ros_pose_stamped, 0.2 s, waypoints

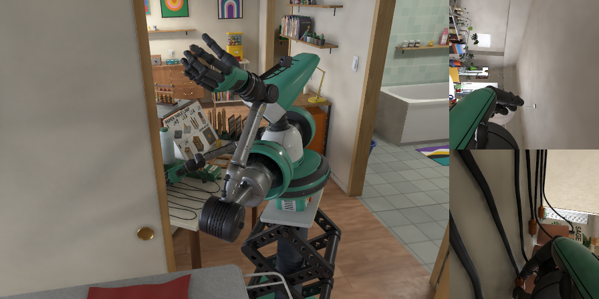R 671 -122 11, 80 -10 -59, 13 99 2, 0, tips 15 36 122, 16 59 124, 6 44 72, -10 40 64, -21 39 58. L 107 465 801, 66 25 71, 24 -96 11, 96, tips 15 12 123, 21 -106 124, 4 -106 125, -13 -107 122, -28 -104 102. Base. Camera -237 1106 891, 38 -82 -42, -91 -41 -3
right_pose: {position: {x: 0.6705, y: -0.1216, z: 0.0109}, orientation: {x: 0.063, y: 0.889, z: -0.022, w: 0.453}}
right_gripper: {position: 0.0001}
right_thumb: {thumb_x: 0.0153, thumb_y: 0.0364, thumb_z: 0.1219}
right_index: {index_x: 0.0162, index_y: 0.0595, index_z: 0.1235}
right_middle: {middle_x: 0.0064, middle_y: 0.0435, middle_z: 0.0716}
right_ring: {ring_x: -0.0098, ring_y: 0.0402, ring_z: 0.0635}
right_little: {little_x: -0.0213, little_y: 0.0392, little_z: 0.0577}
left_pose: {position: {x: 0.1069, y: 0.4651, z: 0.8007}, orientation: {x: -0.371, y: -0.097, z: -0.919, w: 0.092}}
left_gripper: {position: 0.0960}
left_thumb: {thumb_x: 0.0151, thumb_y: 0.0120, thumb_z: 0.1231}
left_index: {index_x: 0.0211, index_y: -0.1056, index_z: 0.1242}
left_middle: {middle_x: 0.0040, middle_y: -0.1062, middle_z: 0.1253}
left_ring: {ring_x: -0.0125, ring_y: -0.1069, ring_z: 0.1215}
left_little: {little_x: -0.0281, little_y: -0.1044, little_z: 0.1022}
base: {forward: 0.0000, left: 0.0000, turn_left: 0.000}

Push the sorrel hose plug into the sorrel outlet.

right_pose: {position: {x: 0.6704, y: -0.1221, z: 0.0093}, orientation: {x: 0.062, y: 0.890, z: -0.023, w: 0.452}}
right_thumb: {thumb_x: 0.0180, thumb_y: 0.0584, thumb_z: 0.1127}
right_index: {index_x: 0.0203, index_y: 0.0366, index_z: 0.1129}
right_middle: {middle_x: 0.0063, middle_y: 0.0435, middle_z: 0.0686}
right_ring: {ring_x: -0.0098, ring_y: 0.0402, ring_z: 0.0605}
right_little: {little_x: -0.0203, little_y: 0.0402, little_z: 0.0547}
left_pose: {position: {x: 0.1072, y: 0.4647, z: 0.8009}, orientation: {x: -0.372, y: -0.097, z: -0.919, w: 0.092}}
left_thumb: {thumb_x: 0.0150, thumb_y: 0.0119, thumb_z: 0.1231}
base: {forward: 0.0000, left: 0.0002, turn_left: 0.000}
